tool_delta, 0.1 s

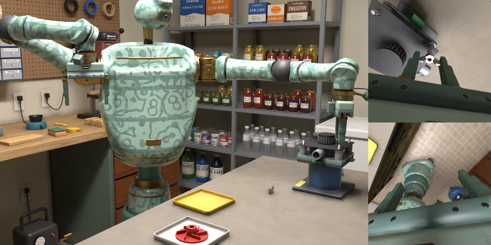R -309 161 1293, 0 100 0, -98 0 -22, 110. L 509 285 1315, -1 100 0, -16 0 -99, 39. Base. Camera 493, 0 18 98, 100 0 0

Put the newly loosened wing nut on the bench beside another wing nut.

R500500500 L500489471500500502495 B500500500
